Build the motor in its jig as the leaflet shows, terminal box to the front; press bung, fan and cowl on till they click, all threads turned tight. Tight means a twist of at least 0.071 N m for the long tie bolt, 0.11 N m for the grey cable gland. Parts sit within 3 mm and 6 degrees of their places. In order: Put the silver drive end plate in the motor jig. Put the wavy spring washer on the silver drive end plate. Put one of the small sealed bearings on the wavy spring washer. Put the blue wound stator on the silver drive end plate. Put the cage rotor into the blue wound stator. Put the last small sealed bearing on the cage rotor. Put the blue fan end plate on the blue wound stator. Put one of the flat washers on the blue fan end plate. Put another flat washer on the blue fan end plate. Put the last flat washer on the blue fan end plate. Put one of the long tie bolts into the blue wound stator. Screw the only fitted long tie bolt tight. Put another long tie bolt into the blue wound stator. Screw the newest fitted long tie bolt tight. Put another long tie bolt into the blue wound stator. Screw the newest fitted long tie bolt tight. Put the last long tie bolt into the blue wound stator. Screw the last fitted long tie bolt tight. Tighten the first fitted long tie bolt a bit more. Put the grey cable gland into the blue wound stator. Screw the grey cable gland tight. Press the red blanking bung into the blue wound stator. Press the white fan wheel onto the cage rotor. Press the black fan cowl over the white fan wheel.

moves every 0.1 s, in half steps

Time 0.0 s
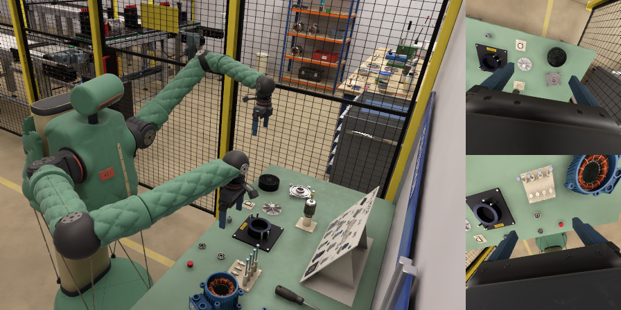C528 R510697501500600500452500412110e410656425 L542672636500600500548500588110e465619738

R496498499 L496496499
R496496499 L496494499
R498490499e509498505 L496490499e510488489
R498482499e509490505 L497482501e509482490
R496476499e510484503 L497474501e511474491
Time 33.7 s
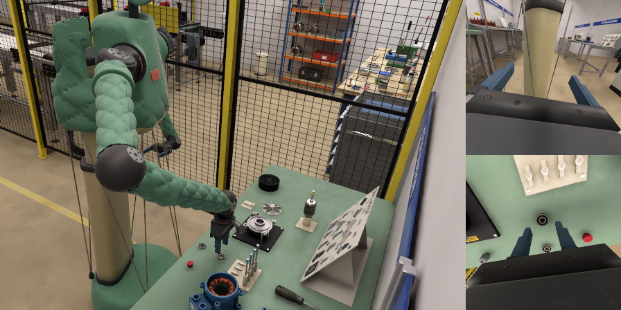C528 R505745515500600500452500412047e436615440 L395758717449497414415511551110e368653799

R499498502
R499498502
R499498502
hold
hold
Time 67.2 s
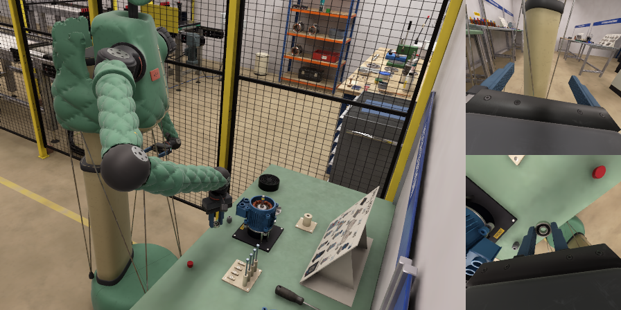C528 R500730535500600500415500447030e441615442 L395758717449497414414511551110e368653799

R594406541
R596410540
R598414540
R602420543e583472535
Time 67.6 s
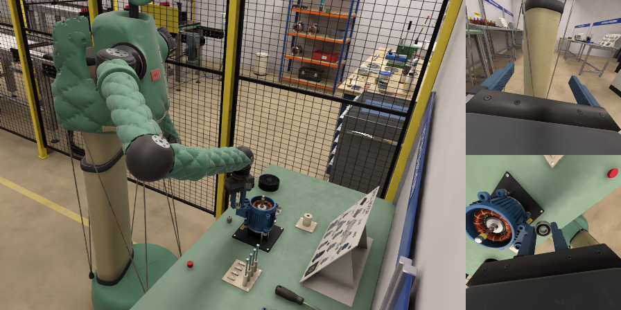C528 R521711544500600500415500447030e455610447 L395758717449496414415511551110e368653799

R602428543e586470540
R596448542
R581476535
R553504524
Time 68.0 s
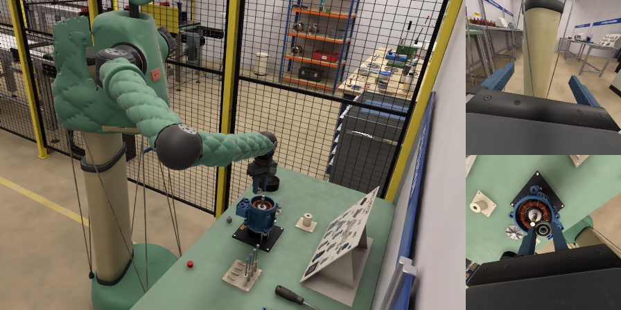C528 R541701553500600500415500447030e472606455 L395758717449496414415511551110e368653799

R526524511
R506520500
R499506497
hold
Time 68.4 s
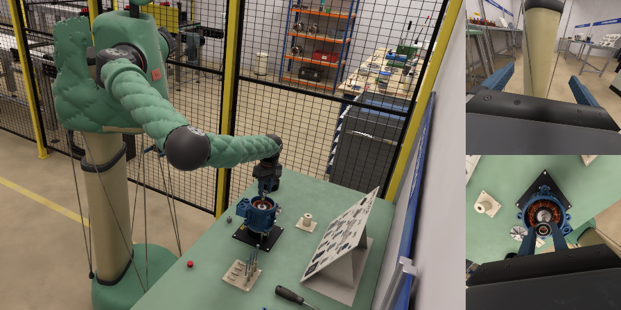C528 R545704554500600500415500447030e475608458 L395758717449496414415511551110e367653799

hold
R498508499
R498518499
R496526499
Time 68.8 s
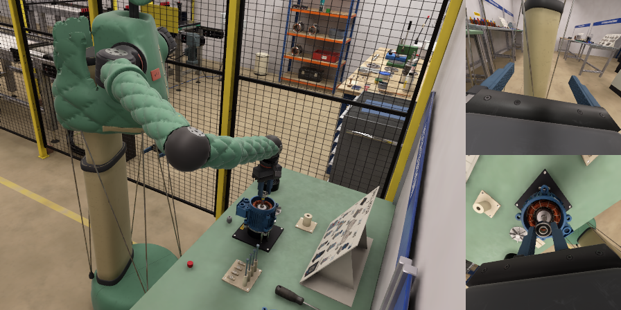C528 R545706554500600500415500447030e475609458 L395758717449496414414511551110e367653799

R497532497
R497536497
R497538497
R496532499e510514509
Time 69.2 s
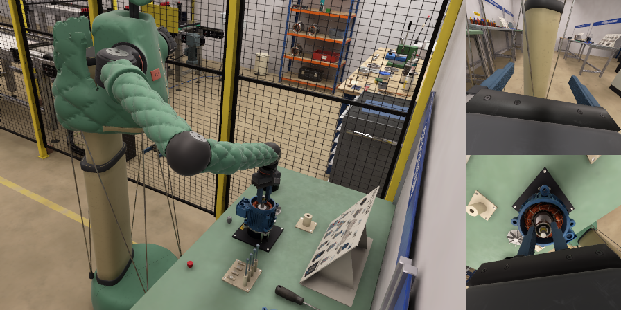C528 R545714554500600500415500447030e476613459 L395758717449496414415511551110e367653799

R498524499e511508510
R500510500
hold
hold
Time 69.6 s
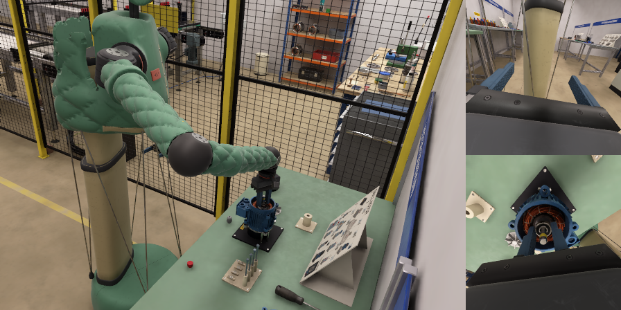C528 R545718554500600500415500447030e477613460 L395758717449496414415511551110e367653799

R497500497500498500510
hold
hold
hold
R498496499
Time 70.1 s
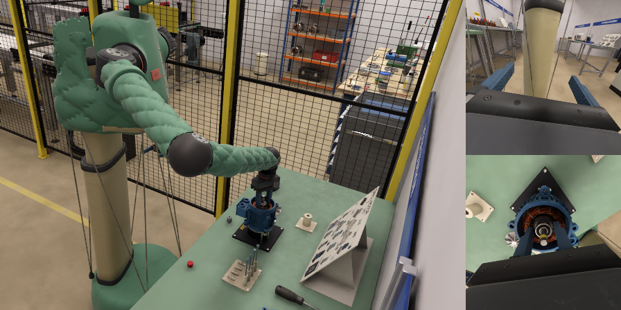C528 R545718554500600500415500447040e477614460 L395758717449496414414511551110e367653799

hold
hold
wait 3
R497498497
hold
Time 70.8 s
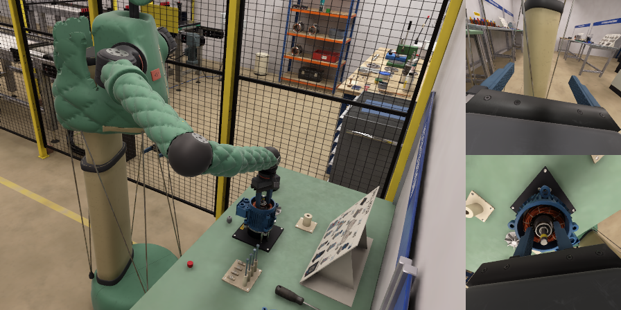C528 R545718554500600500415500447040e477613460 L395758717449496414415511551110e367653799

hold
R496498499
hold
R496494499
R499472497
R499444497
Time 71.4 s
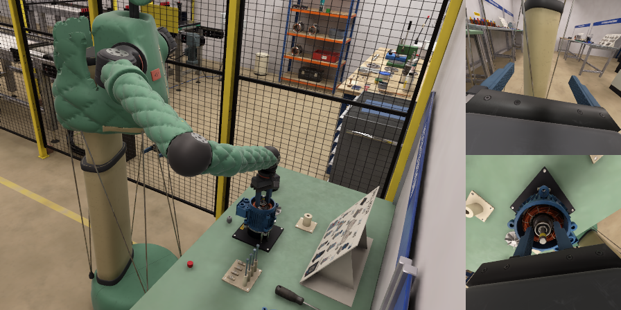C528 R544716554500600500415500447040e476613459 L395758717449496414415511551110e367653799

R498410493
R498390480500504500512
R500404448500510500500e462450469
R502442415500518500526
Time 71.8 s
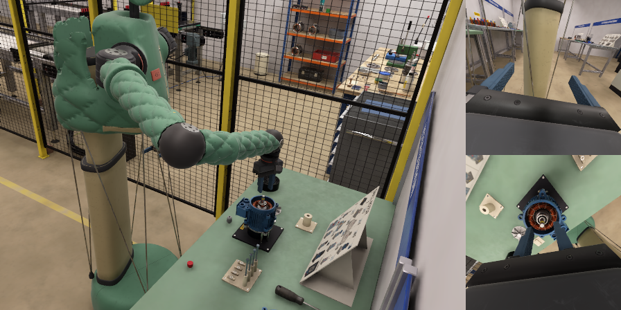C528 R545696549500600500414500449048e470603454 L395758717449496414415511551110e367653799

R504490390500522500500
R505526380500524500513
R505544373500526500500e440508470
R505544373500526500514e449508477
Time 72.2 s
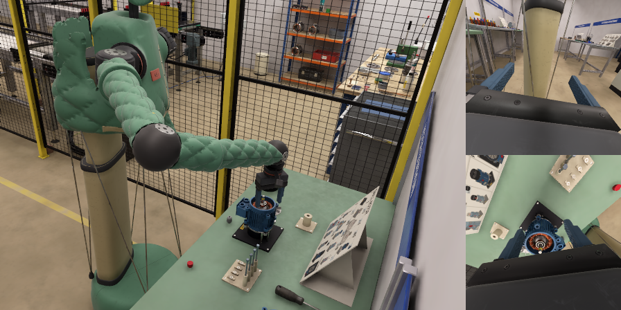C528 R546699525500600500406500465079e456603446 L395758717449497414414511551110e367653799

R505544373500524500500e452510480
R505544375500524500513e454508481
R505544375500526500500e463508486
R505542375498526499503e470512490
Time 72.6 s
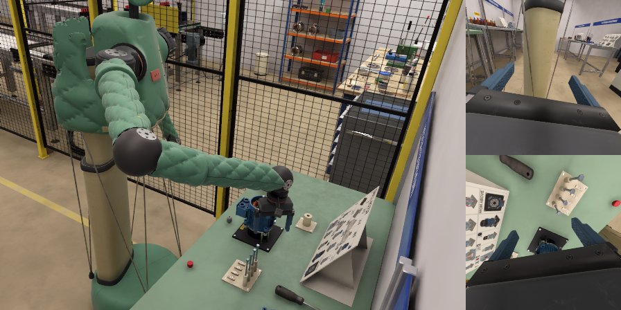C528 R548709498500600500401500483107e446605442 L395758717449497414414511551110e367653799

R505544373498526499500e475508492
R504548377498524499500
R506548378499524497500
R505548380501524498500
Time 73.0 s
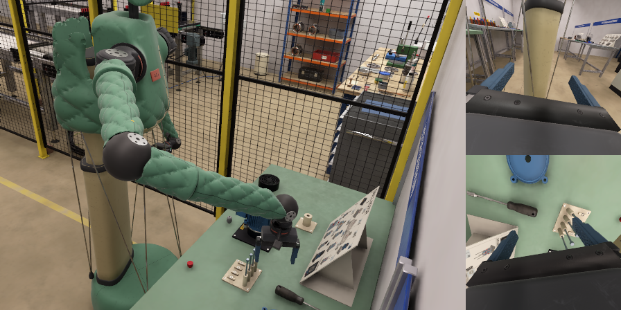C528 R549720471500600500400500501110e441607441 L395758717449497414415511551110e367653799

R505554382500524500500
R504558384498524499500e514522509
R504556403498520499500
R504552423498516499500
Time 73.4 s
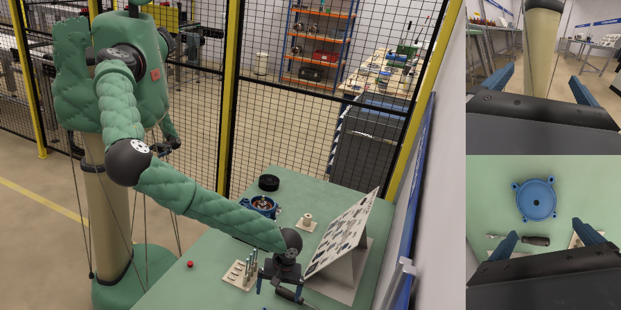C528 R550732447500600500402500518110e442612442 L395758717449497414414511551110e367653799

R503546451498510499500
R502536475499506497500
R498518493
hold
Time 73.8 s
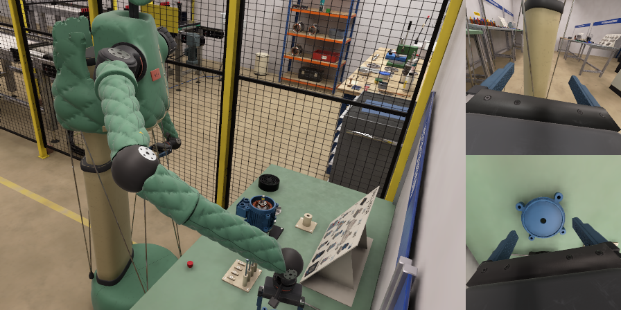C528 R551741440500600500403500524110e445616444 L395758717449497414415511551110e367653799

hold
hold
hold
hold
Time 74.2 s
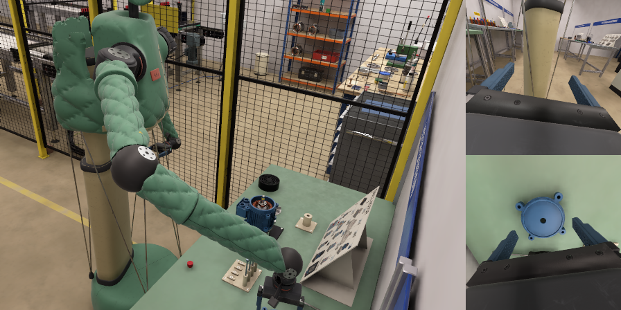C528 R551740440500600500403500523110e445616443 L395758717449497414415511551110e367653799

R501496503
R503494505
hold
hold
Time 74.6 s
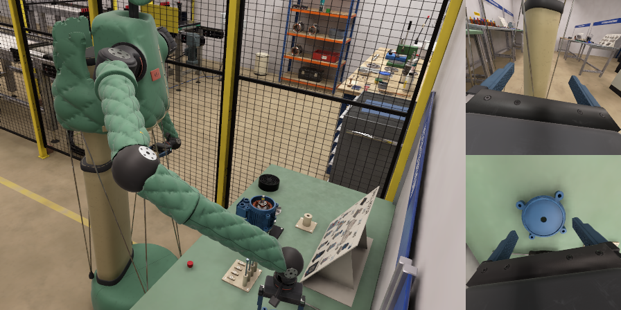C528 R552740440500600500403500523110e445616444 L395758717449497414415511551110e367653799

hold
R499512504
R500528506
R500540506
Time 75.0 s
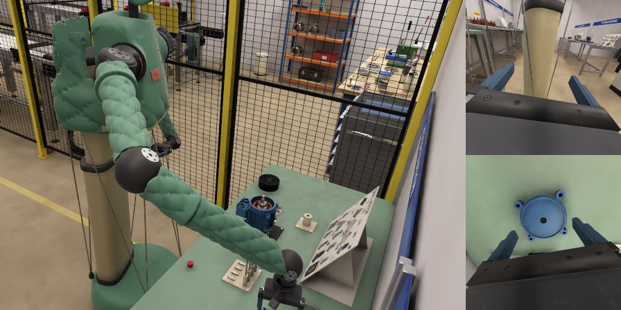C528 R552744441500600500403500523110e446618444 L395758717449497414414511551110e367653799

R497542501
R497534501
R497524501500500500460
R497510501500500500460
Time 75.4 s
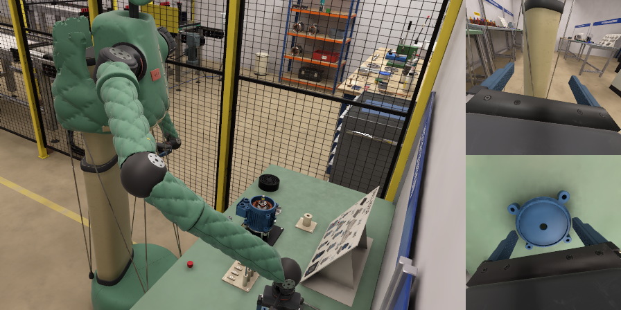C528 R552752441500600500403500523110e449622446 L395758717449497414415511551110e367653799

R497500501498500499460
R499496502498500499460
R497496501500500500490
R497496501500500500490
R498496499500500500490
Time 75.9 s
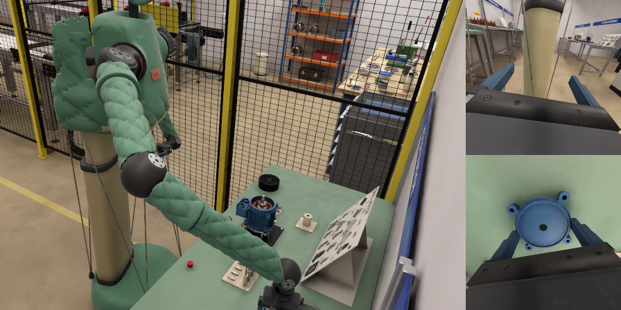C528 R552752441500600500403500523102e449623447 L395758717449497414414511551110e367653799

hold
hold
R499496502
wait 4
R497496501
R496496501
hold
hold
hold
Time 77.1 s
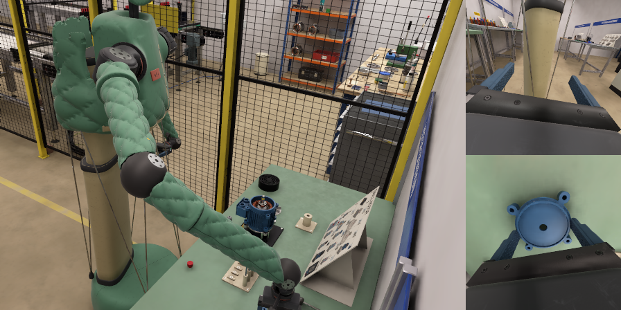C528 R551752441500600500403500523102e449622447 L395758717449497414415511551110e367653799

R499470504e503484497
R499442508500498500500
R500412521500492500500
R495394541500486500500
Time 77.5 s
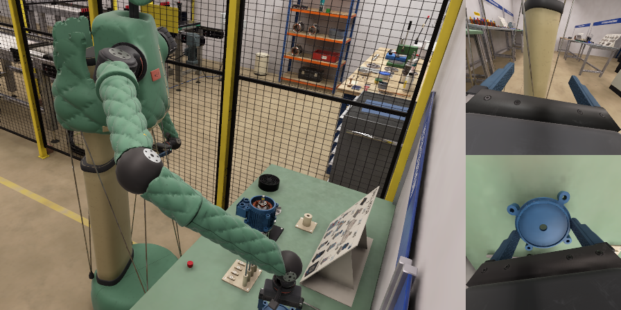C528 R552743442500600500402500521102e446617444 L395758716449497414415510551110e367653799

R494388563500480500500
R492396582500474500500
R494410597500470500500
R495420606502466501500e501470496
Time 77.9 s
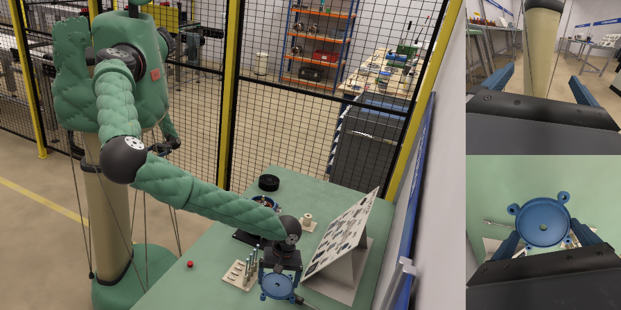C528 R550722458501600499400501504102e439608440 L395758717449497414414511551110e367653799

R495430614502462501500
R493436618500462500500
R491444619500462500500
R492448623502460501500
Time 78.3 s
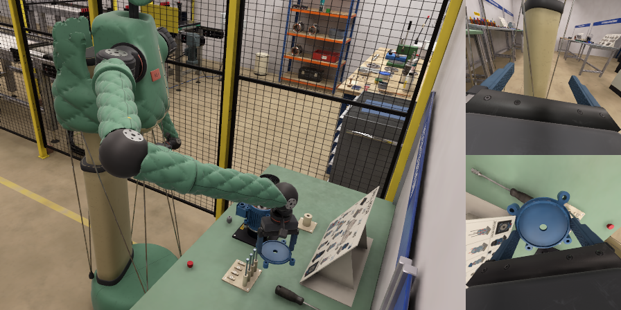C528 R549709482501600499403501476102e440604440 L395758717449497414415511551110e368653799

R491452625502460501500e540488513
R492456630500458500500e548486515
R492460623500460500500e551490519
R490462627499458502500
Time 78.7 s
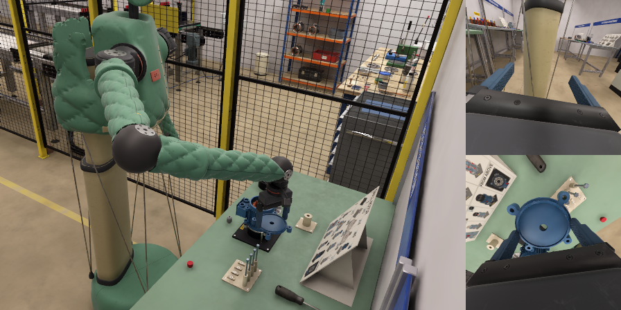C528 R547700508501600500414501448102e448602443 L395758717449497414415511551110e367653799

R492464623500458500500
R491472625502458501500
R490476623502460501500e572498536
R490484621502460501500e577500542
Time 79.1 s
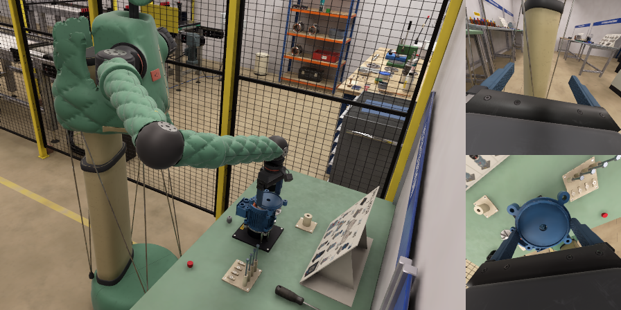C528 R546695534500600500434500425102e461601449 L395758717449496414415511551110e367653799

R493496607500464500500e572508542
R492512588500470500500e563512539
R494524557500482500500e545514529
R495526528502490501500
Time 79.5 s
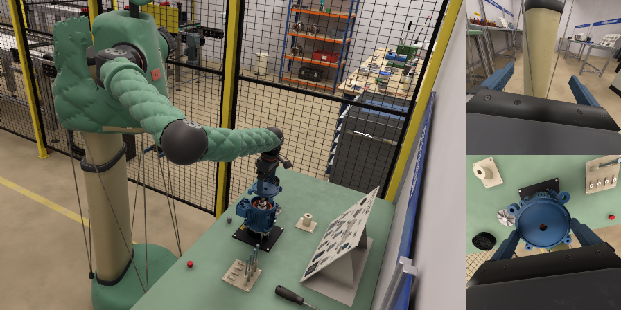C528 R545697553500600500452500412102e474603456 L395758717449496414415511551110e367653799

R496518507
R496504499501500498500
hold
hold
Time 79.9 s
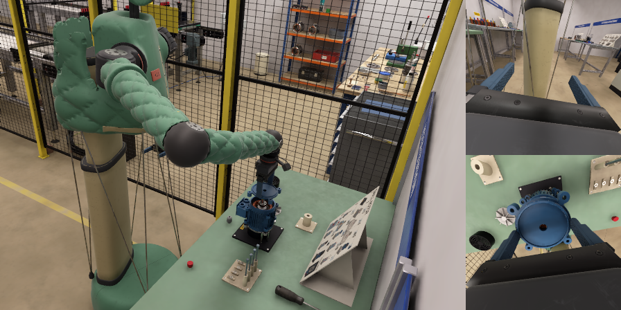C528 R545700554500600500453501412102e475604457 L395758717449497414415511551110e367653799

hold
hold
R499496497
R497496495
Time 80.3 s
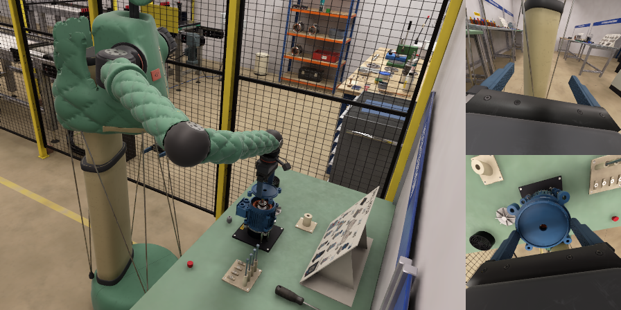C528 R545700555500600500453500412102e475604457 L395758717449496414414511551110e367653799

hold
hold
hold
R496506499
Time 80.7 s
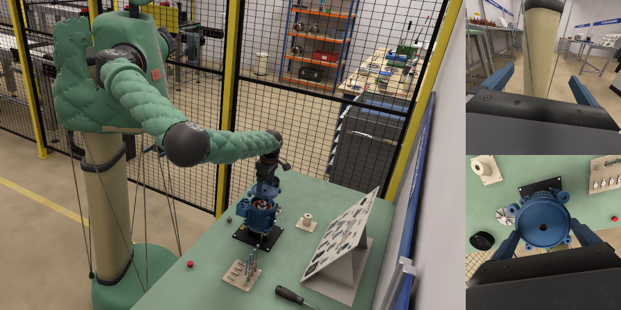C528 R545700554500600500453501412102e474604457 L395758717449496414415511551110e367653799

R496518501
R496526501
R496530499
R496536499
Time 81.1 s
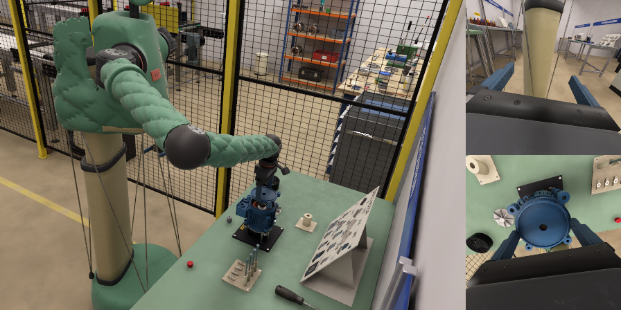C528 R544706554500600500453500412102e475607458 L395758717449496414415511551110e367653799

R497538497
R497534497
R496524499
R498512499
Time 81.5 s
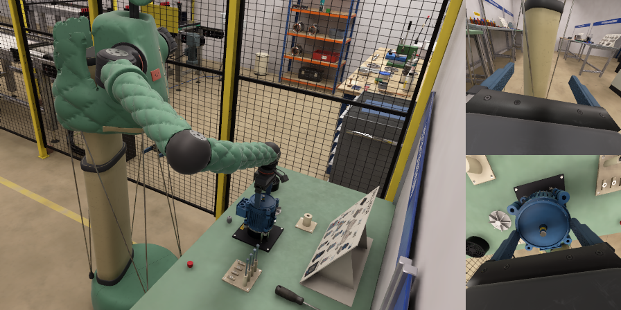C528 R544713554500600500453500412102e476611459 L395758717449496414415511551110e367653799

hold
hold
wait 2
R499498497500500500510
R499498497500498500500
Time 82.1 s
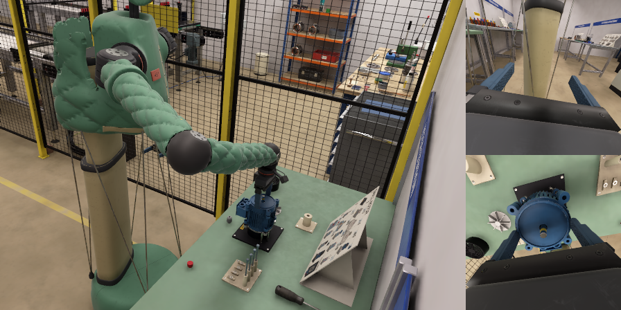C528 R544714554500600500453500412102e476611459 L395758717449496414414511551110e367653799

hold
hold
R496498499
hold
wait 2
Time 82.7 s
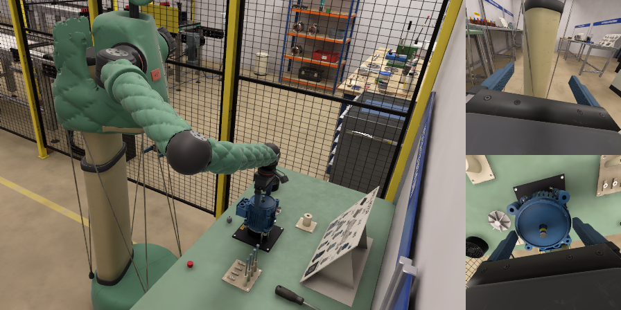C528 R544714554500600500454500411110e476611459 L395758717449496414415511551110e367653799

R499472497e503482499
R496444492500500500481
R489418475
R476422452500500500460
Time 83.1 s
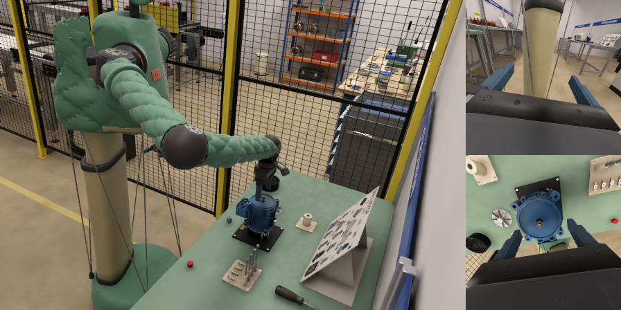C528 R543702551501600500453500411081e473606456 L396758717449496414415511551110e367653799

R466468422500500500464
R459526400502502501460
R455562391502502501467e419512459
R457570392500500500484e430510469
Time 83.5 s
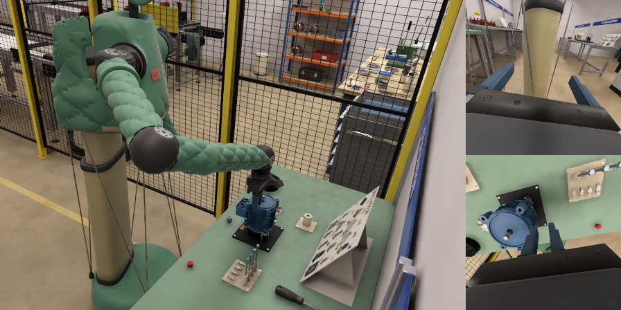C528 R535708531501600501453501412018e456605447 L395758717449497414414511551110e367653799

R459576399
R461580405
R464588417500502500500
R469596427
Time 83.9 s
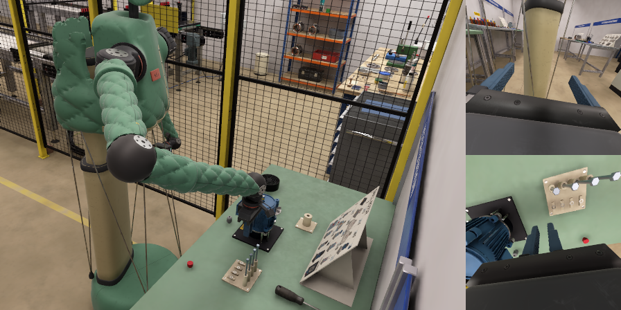C528 R527726512500600501452501412018e443608442 L395758717449497414414511551110e367653799

R477598448e497528503
R485586468498500499500e514524509
R492566485
R496546494
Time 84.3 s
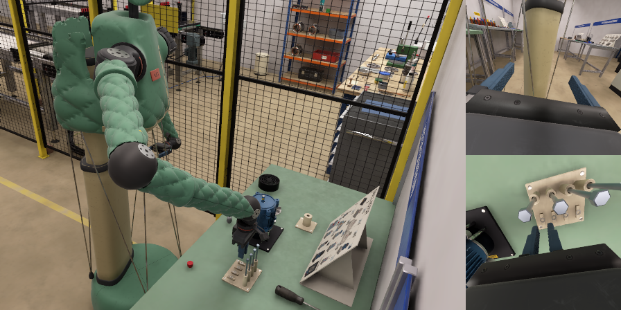C528 R525744505500600500452500412018e444614443 L395758717449497414415510551110e368653799

R498520499
R497504501
hold
hold
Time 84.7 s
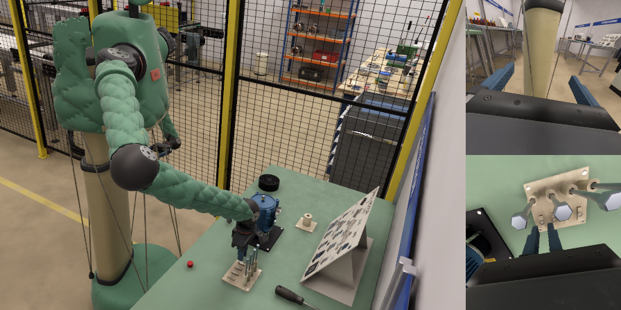C528 R525745505500600500452500412018e444616443 L395758717449497414415511551110e368653799

hold
hold
R499496502
hold
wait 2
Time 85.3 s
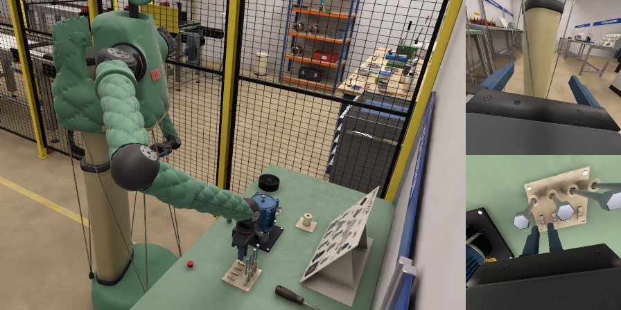C528 R525745505500600500452500412018e444616443 L395758717449497414415511551110e367653799

R499516504
R499534504
R499540504
R498530499
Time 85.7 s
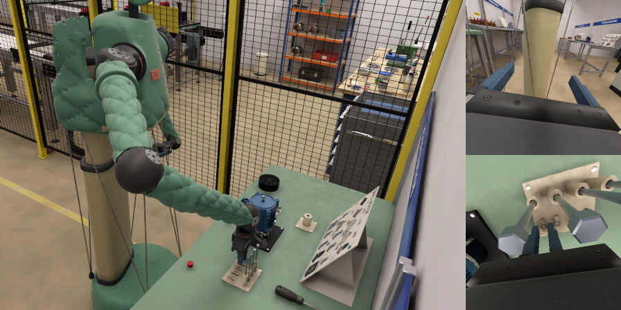C528 R525752506500600500452500412018e447619445 L395758717449497414414511551110e367653799

R498516499
R498504499500500500491
hold
R497496501500498500500
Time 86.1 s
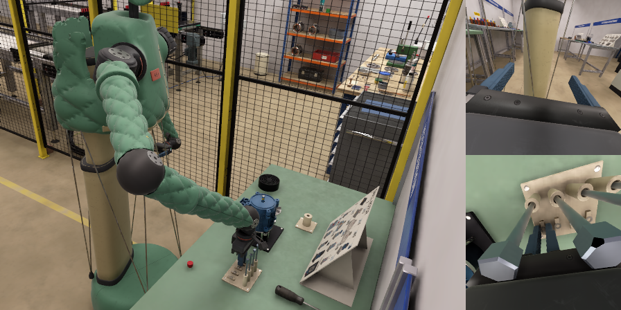C528 R525754506500600500452500412011e447620445 L395758717449497414415511551110e367653799

hold
hold
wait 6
R496498499
hold
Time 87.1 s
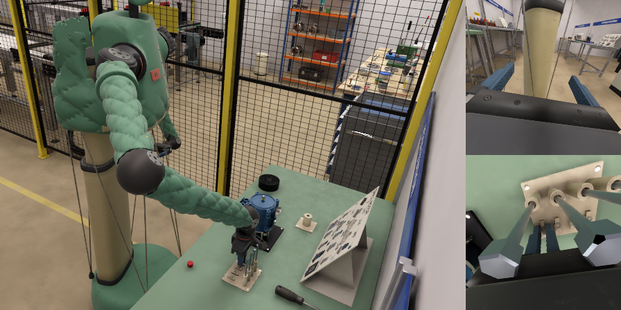C528 R525754506500600500453500412011e447620445 L395758717449497414415511551110e367653799

hold
hold
R499472502
R499444502
R503410505500498500500
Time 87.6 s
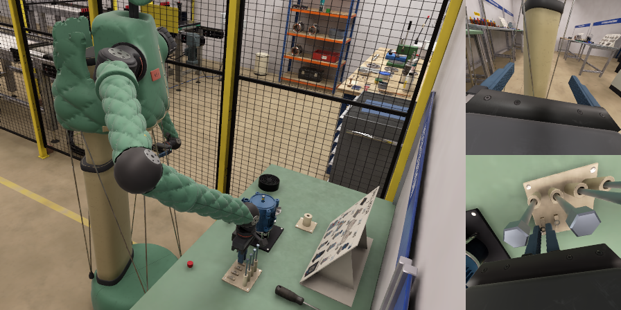C528 R525748506500600500453500412011e445617444 L395758717449497414415511551110e367653799

R506390513500494500500e482450484
R513380525500490500500
R522380537500486500500
R531386552500478500500
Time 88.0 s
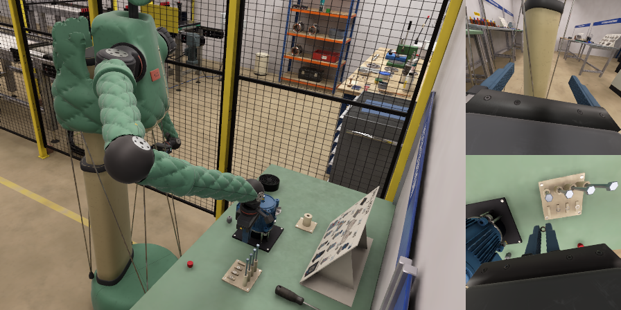C528 R528725511501600500459500409011e442608441 L395758717449497414414511551110e367653799

R542398564500472500500
R552416580499466502500e574474526
R560432593499460502500e591478536
R564452601500458500500e602490548
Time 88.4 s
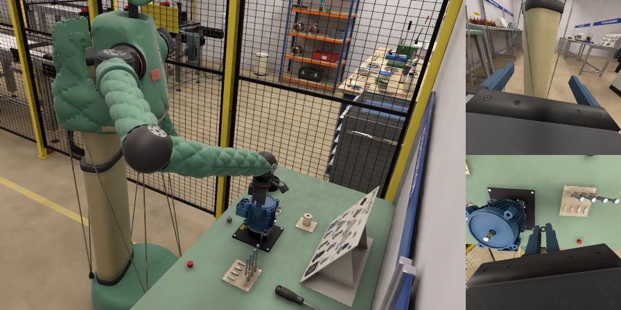C528 R539706527500600500483500402011e455603446 L395758717449497414414511551110e367653799

R565468603500458500500e606492555
R566482608500454500500
R565492605500456500500
R553514584500464500500
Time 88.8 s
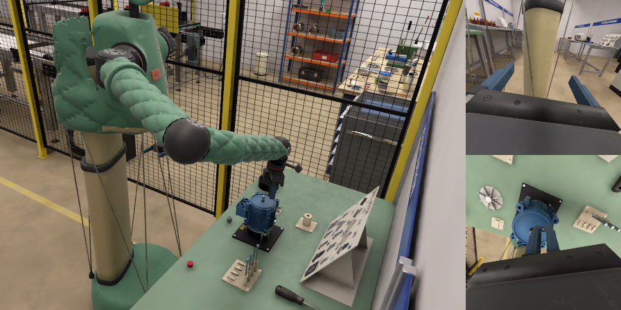C528 R553703549500600500514500401011e477602459 L395758717449496414415511551110e368653799

R542530566501472498500
R522540537501482498500
R508536515
R501520503
